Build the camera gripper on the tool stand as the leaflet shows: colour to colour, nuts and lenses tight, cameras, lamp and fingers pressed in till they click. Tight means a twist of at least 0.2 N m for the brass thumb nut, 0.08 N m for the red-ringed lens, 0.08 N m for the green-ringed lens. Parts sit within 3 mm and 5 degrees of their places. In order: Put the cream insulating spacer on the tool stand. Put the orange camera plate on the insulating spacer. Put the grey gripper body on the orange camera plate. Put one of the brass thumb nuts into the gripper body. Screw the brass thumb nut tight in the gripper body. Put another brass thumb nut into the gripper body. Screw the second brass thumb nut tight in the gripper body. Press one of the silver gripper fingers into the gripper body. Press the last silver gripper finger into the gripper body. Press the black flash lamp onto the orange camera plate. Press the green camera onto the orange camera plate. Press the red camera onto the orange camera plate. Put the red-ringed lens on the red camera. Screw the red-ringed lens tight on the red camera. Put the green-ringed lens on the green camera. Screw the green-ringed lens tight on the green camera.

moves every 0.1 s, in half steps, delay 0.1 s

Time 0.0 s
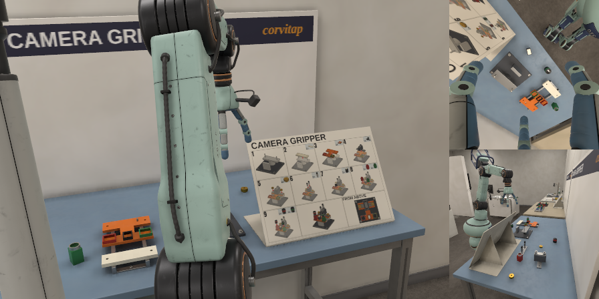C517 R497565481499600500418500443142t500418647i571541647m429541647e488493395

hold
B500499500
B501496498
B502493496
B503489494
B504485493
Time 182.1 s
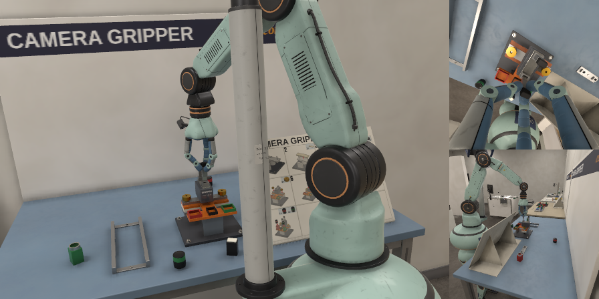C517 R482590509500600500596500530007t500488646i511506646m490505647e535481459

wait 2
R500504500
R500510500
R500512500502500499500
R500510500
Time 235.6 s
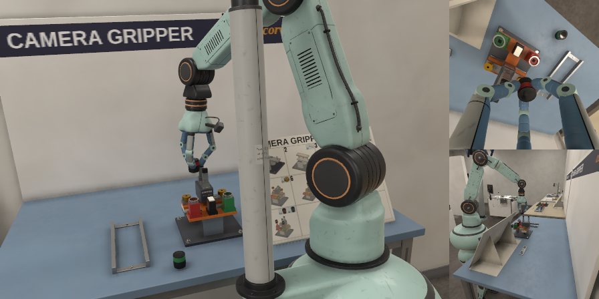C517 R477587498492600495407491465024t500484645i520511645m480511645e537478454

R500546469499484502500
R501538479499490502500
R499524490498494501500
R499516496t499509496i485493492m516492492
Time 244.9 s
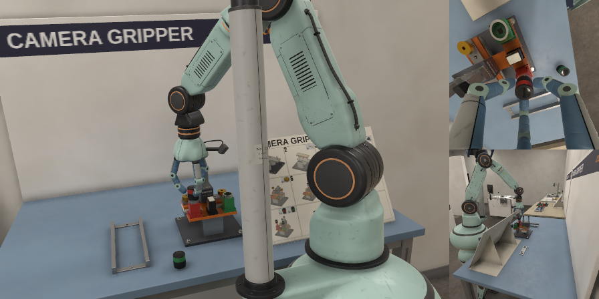C517 R476600491499600499459499409035t500474646i522513646m478513647e531481456

R500500500500396500500
R500500500500396500500
R500500500500394500500
R500500500500402500500
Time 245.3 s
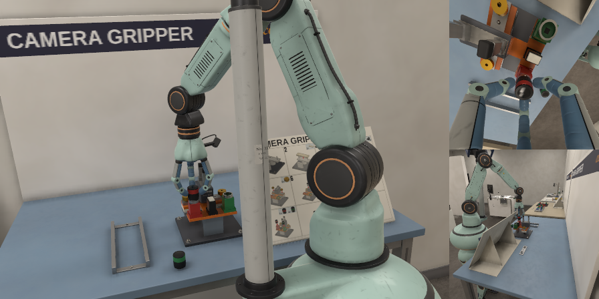C517 R476600491500600499536499407035t500474646i522513646m478513647e531481456

R500500500500438500500
hold
hold
hold
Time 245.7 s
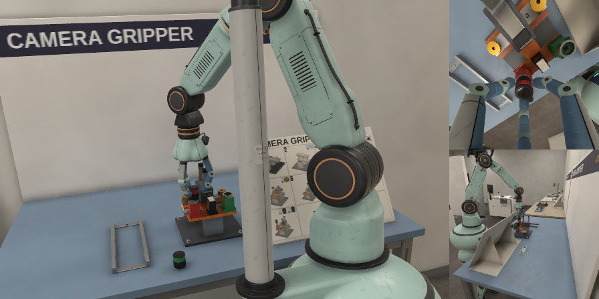C517 R476600491500600499560499420035t500474646i522513646m478513647e531481456

hold
hold
R500502500
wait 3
R500500500500504500500t500505500i497498501m505497500
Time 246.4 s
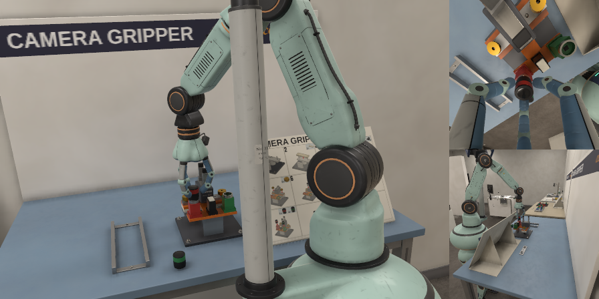C517 R476600491500600499559499420035t500474646i522513646m478513647e531481456

R500500500500510500500
R500500500500524500500t500505500i496498500
R500500500500542500500t500499500i495497500m501500500
R500500500500570500500t500499500i497499500
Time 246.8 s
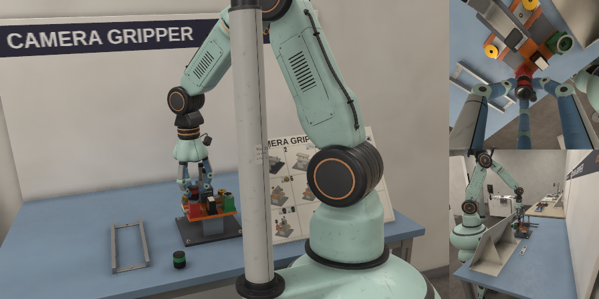C517 R476600491500600499544499410028t500478647i519511647m481512647e531481456

R500500500500594500500t500507497i492496496m509494496
R500502500500602500500t500514494i485492491m516490491
R498502501500604500500t500518492i479489487m522486487
R498500501500602500500t500516493m521487488
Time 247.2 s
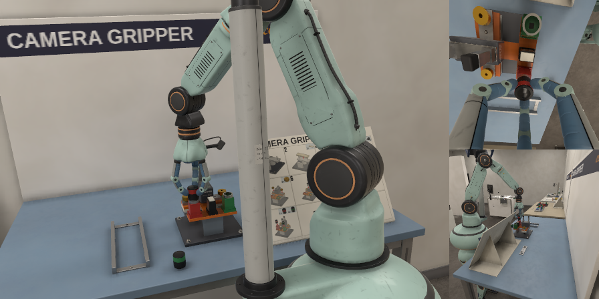C517 R476600491500600499471499404025t500479646i518509646m483511646e531481456

R500498500500604500500
R500498500499604498500
R500500500499606498500
R500500500500606500500
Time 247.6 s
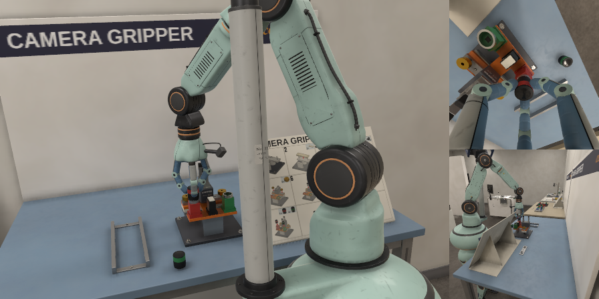C517 R476600491500600499411499454025t500480646i518509646m483512646e531481456

R501498502500604500500
R501498502499604498500
R500498500499602498500
R500498500502602499500
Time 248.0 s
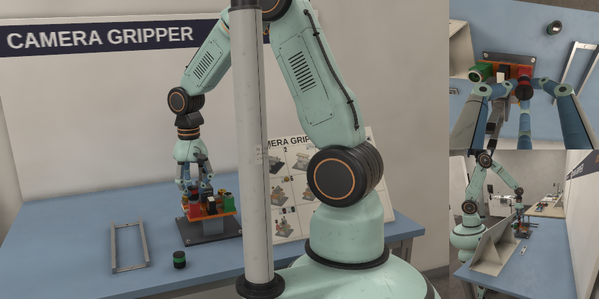C517 R476600491500600499404501530025t500480646i518509646m483512646e531481456

R501498502502604499500
R500498500500606500500i479491489
R500498500500606500500
R501498502500604500500
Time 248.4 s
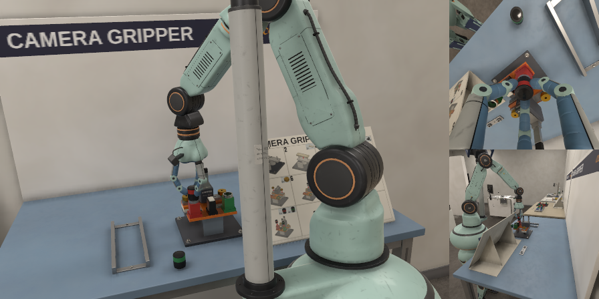C517 R476600491500600499455501589025t500480646i518509646m483512646e531481456

R500498500500602500500
R500498500502604499500
R500498500502606499500
R500498500500606500500
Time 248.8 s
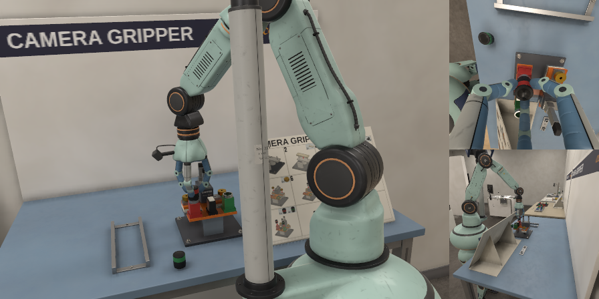C517 R476600491500600500531500595025t500480646i518509646m483512646e531481456

R500498500500606500500
R500498500500604500500
R500498500500602500500
R500498500502602499500
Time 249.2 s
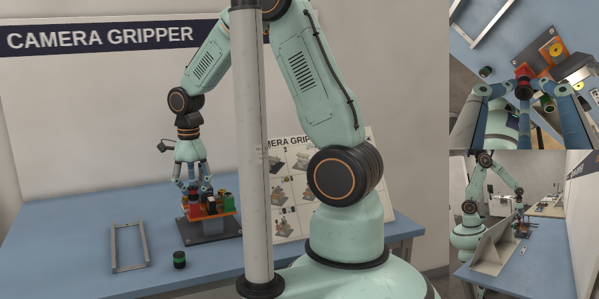C517 R476600491500600499590501544025t500480646i518509646m483512646e531481456

R500498500501604498500i479492489m520486488
R500498500499604498500
R500498500500596500500
R500498500500560500500
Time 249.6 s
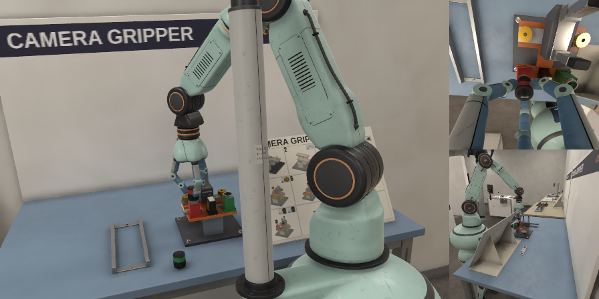C517 R476600491500600499595500470025t500480646i518510646m483512646e531481456

R500498500500522500500
Rt500513494i482493491m517488490
Rt500511495i485495493m514490492
hold
Rm515489492
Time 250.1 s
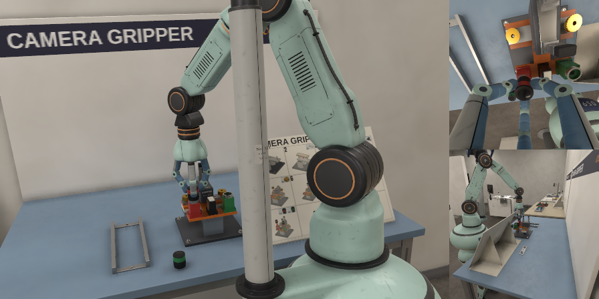C517 R476600491500600499592500461025t500480646i518510646m482512647e531481456

hold
hold
hold
R500498500500496500500t500505498i492497497m508495496
R499498498500490500500t500499500i499500500m501500500
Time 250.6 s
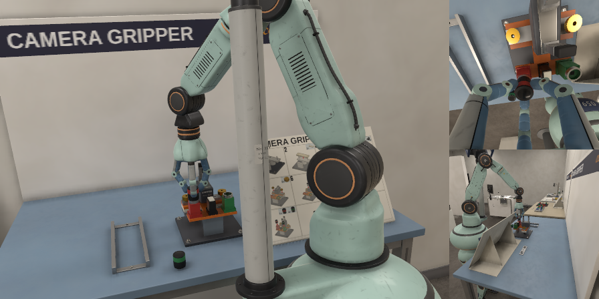C517 R476600491500600499593500462025t500480646i517510646m482512647e531481456

R499498498500476500500t500498500i502501500m498501500
R500498500500458500500t500496500i503502500m497502500
R500498500500430500500
R500500500500406500500
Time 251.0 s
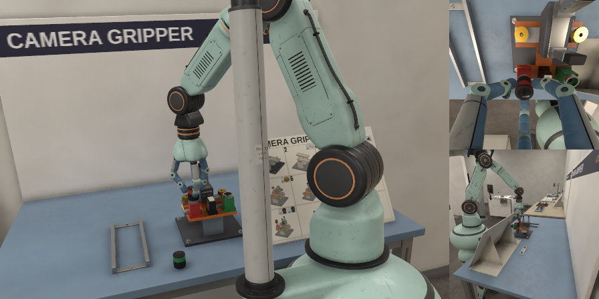C517 R476600491500600499600500495032t500476646i520512647m479513647e531481456

R500500500500400500500i502501500m499500500
R500500500501396502500m499500500
R500500500499398502500t500499500
R502500499498396501500
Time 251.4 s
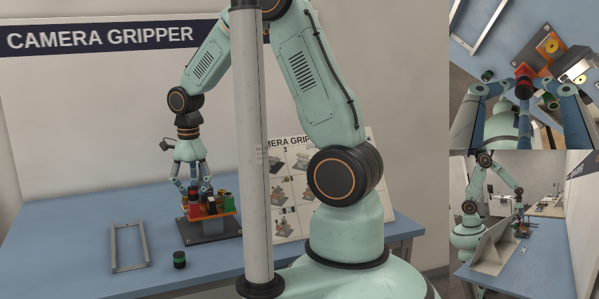C517 R476600491500600499575501566035t500475646i522513647m478513647e531481456

R500500500500396500500
R500500500500394500500
R500500500500396500500
R500500500500396500500
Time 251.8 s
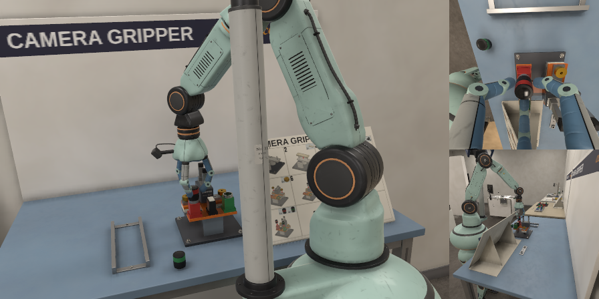C517 R476600491500600500506500600035t500474646i522513647m478514647e531481456

R500500500498396501500
R500500500498398501500
R500500500500394500500
R500500500500394500500
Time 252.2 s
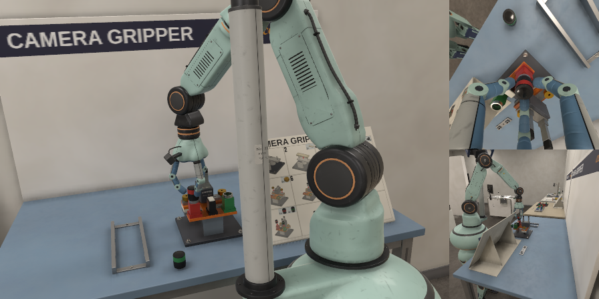C517 R476600491500600500433500574036t500474646i522513647m478514647e531481456

R500500500500396500500
R500500500498396501500
R500500500498396501500
R500502500500396500500
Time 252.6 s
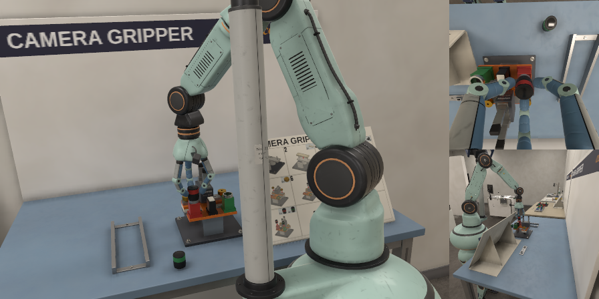C517 R476600491500600499400500504036t500474646i522513647m478514647e531481456

R500500500501396502500
R500500500500396500500
R500500500500396500500
R500500500500396500500
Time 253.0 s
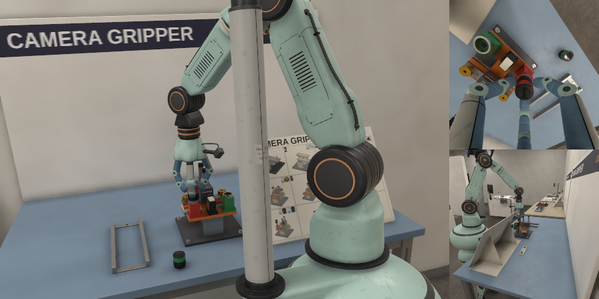C517 R476600491500600499427499432036t500474646i522513647m478514647e531481456

R500500500500396500500
R500500500500398500500
R500500500498394501500
R500500500498396501500
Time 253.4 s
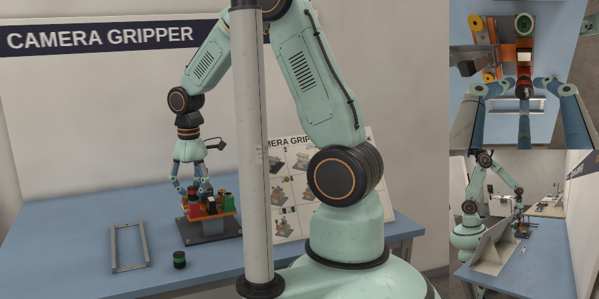C517 R476600491500600499498499400036t500474646i522513647m478514647e531481456

R500500500501398502500
R500500500501404502500
R500500500500440500500
R500500500500478500500
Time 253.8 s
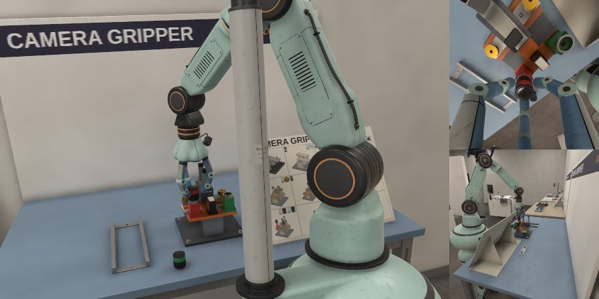C517 R476600491500600499558499419036t500474646i522513647m478514647e531481456

hold
hold
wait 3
R500502500
hold
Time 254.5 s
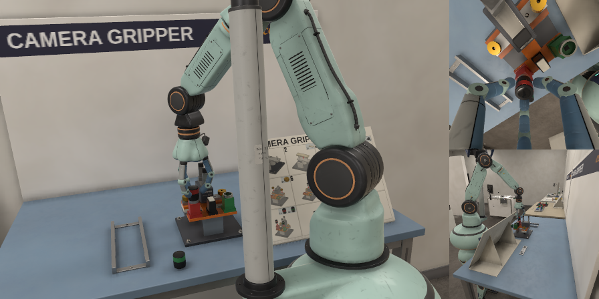C517 R476600491500600499559499420036t500474646i522513647m478514647e531481456

hold
hold
R500500500500504500500t500504500i496497500m505497500
R500500500500510500500
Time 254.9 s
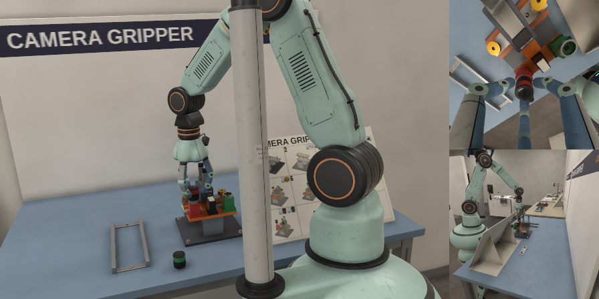C517 R476600491500600499558499419034t500475646i522513647m478513647e531481456

R500500500500524500500t500504501i496497500m505497500
R500500500500542500500t500504501i495497500
R500500500500570500500t500501500i498499499m502498499
R500500500499592498500t500506497i490495496m510493495
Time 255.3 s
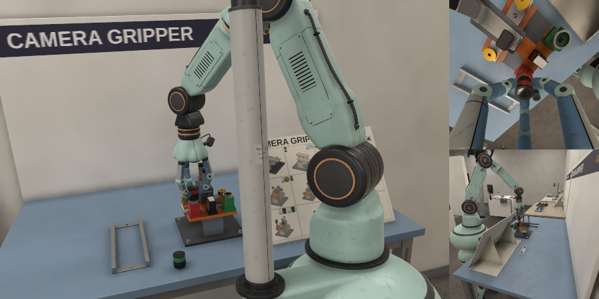C517 R476600491499600499529499404028t500478648i519510647m481512648e531481456

R500502500499602498500t500512493i483491490m517489490
R500502500500604500500t500516492i479489488m522486487
R500500500502604499500m520487488
R501498502502604499500
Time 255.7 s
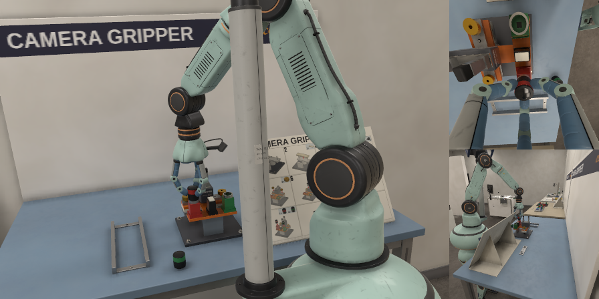C517 R476600491500600499452499412025t500479646i518509646m483511646e531481456

R501498502500604500500
R500498500500604500500
R500498500499602498500
R500498500500604500500
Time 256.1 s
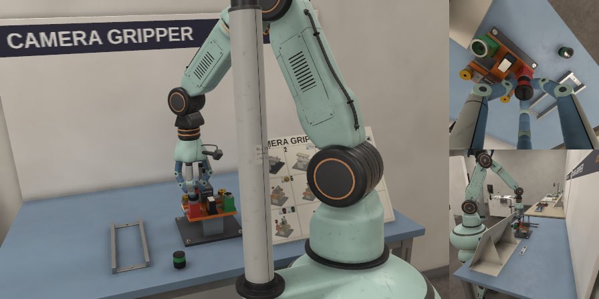C517 R476600491500600499404500471025t500479646i518509646m483511646e531481456

R501498502500606500500
R501498502500606500500
R500498500500604500500
R500498500500604500500
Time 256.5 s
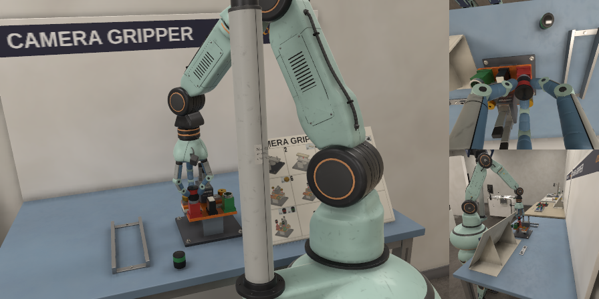C517 R476600491500600500412500548025t500479646i518509646m483511646e531481456

R500498500499606498500
R500498500499604498500i479491489
R500498500500606500500
R500498500502604499500
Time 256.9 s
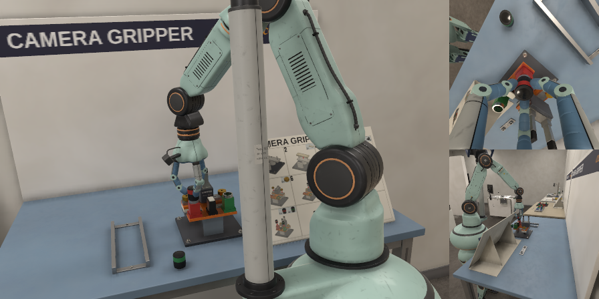C517 R476600491500600499473501596025t500479646i518510646m483511646e531481456

R500498500502604499500
R500498500500604500500
R502498499500606500500
R500498500500604500500
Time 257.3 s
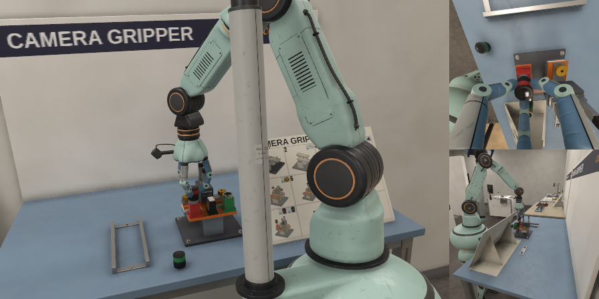C517 R476601491500600499550501587025t500479646i518510646m483511646e531481456

R500498500500604500500
R500498500500606500500
R500498500500604500500
R500498500499604498500
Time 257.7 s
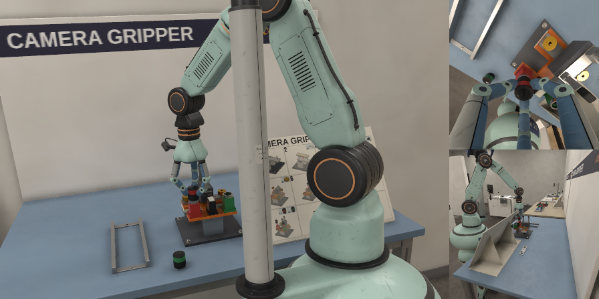C517 R476601491500600499597501525025t500479646i518510646m483511646e531481456

R500498500499604498500
R500498500502598499500
R500498500502562499500
R500498500500522500500
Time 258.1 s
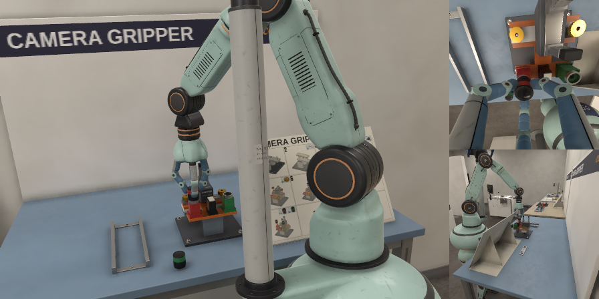C517 R476601491500600499592500461025t500479646i518510646m483511646e531481456

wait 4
R500496500
hold
hold
R500496500500496500500t500508497i489495495m510493495
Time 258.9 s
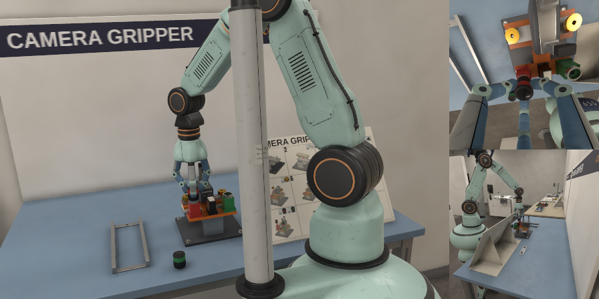C517 R476601491500600499592500460025t500479646i518510646m482511646e531481456

R500496500500490500500t500499500i499500500m501500500
R500498500500476500500t500498500i502501500m498501500
R500498500500458500500t500496500i504502500m497502500
R500498500500430500500
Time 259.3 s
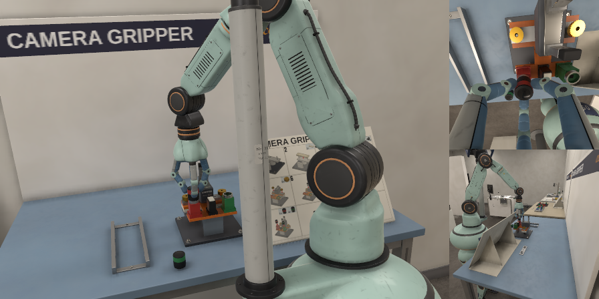C517 R476600491500600499598500478030t500477646i519511647m480512647e531481456

R500500500500408500500
R500500500500398500500m499501500
R500500500498396501500
R500500500498396501500i501501500
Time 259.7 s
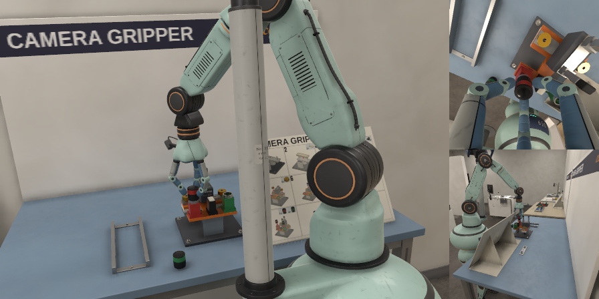C517 R476600491501600499587500550034t500475646i522512647m478513647e531481456

R500500500499398502500
R500500500501396502500m499500500
R500500500500394500500t500499500
R500500500500394500500
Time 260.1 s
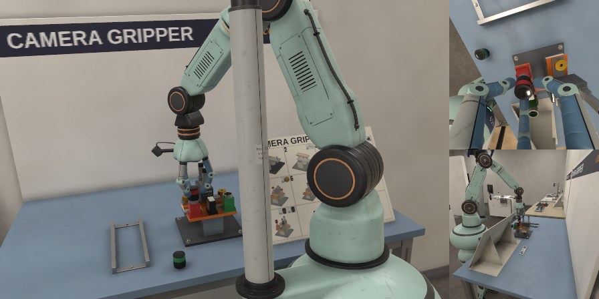C517 R476600491500600500526500597035t500475646i522513647m478513647e531481456

R500500500500396500500
R500500500500396500500
R500500500498396501500
R500500500498396501500
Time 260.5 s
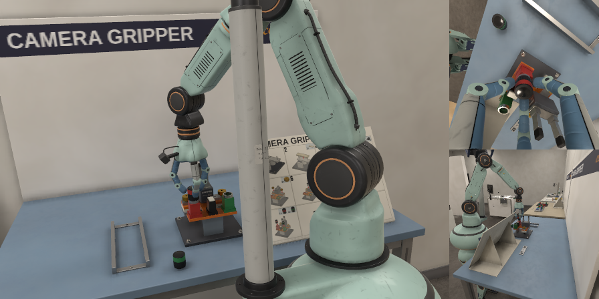C517 R476600491500600499450500587036t500474646i522513647m477513647e531481456

R500500500500396500500
R500500500500396500500
R500500500500396500500
R500500500500396500500
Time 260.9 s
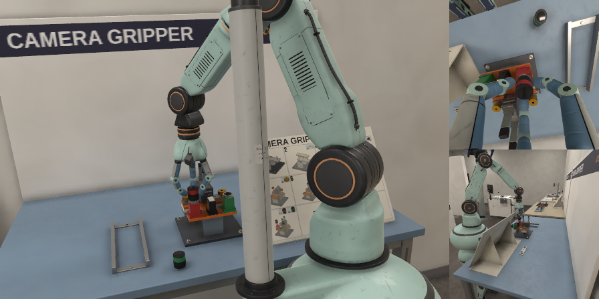C517 R476600491500600500403500525036t500474646i522513647m477513647e531481456

R500500500500398500500
R500500500498398501500
R500500500498396501500
R500500500500396500500
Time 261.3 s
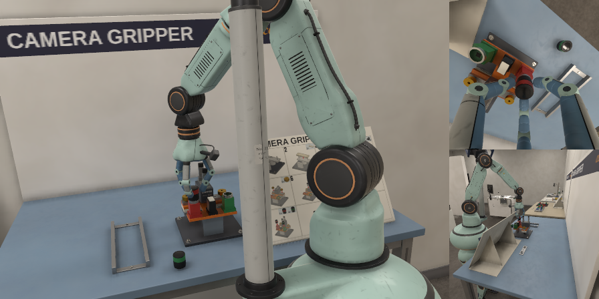C517 R476600491500600499414499449036t500474646i522513647m477513647e531481456

R500500500500396500500
R500500500501396502500
R500500500501396502500
R500500500500396500500
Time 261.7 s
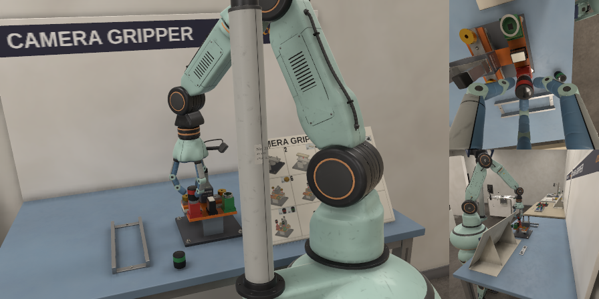C517 R476600491499600499475499403036t500474646i522513647m477513647e531481456

R500500500500396500500
R500500500500396500500
R500500500500404500500
R500500500500438500500
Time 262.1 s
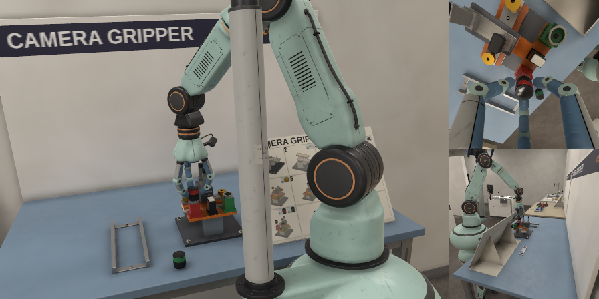C517 R476600491500600499550499413036t500474646i522513647m477513647e531481456

hold
hold
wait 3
R500502500
hold
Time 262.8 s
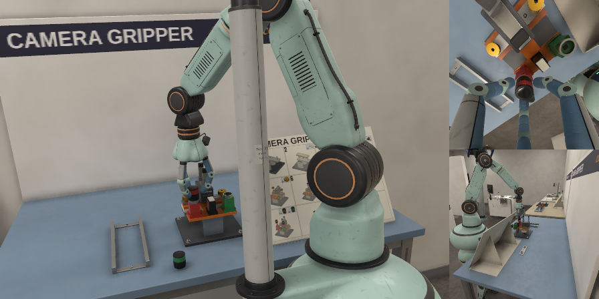C517 R476600491500600499557499418036t500474646i522513647m477513647e531481456

hold
hold
R500500500500504500500t500504500i496497500m505497499
R500500500500510500500
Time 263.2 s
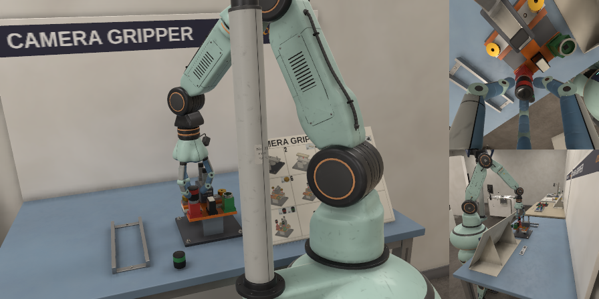C517 R476600491500600499556499417035t500474646i522513647m478513647e531481456

R500502500500524500500t500504500i496497500m505497500
R500500500500542500500t500504500i495498500m501500500
R500500500500570500500t500504500i499500500
R500500500500592500500t500503499i494498498m506496498
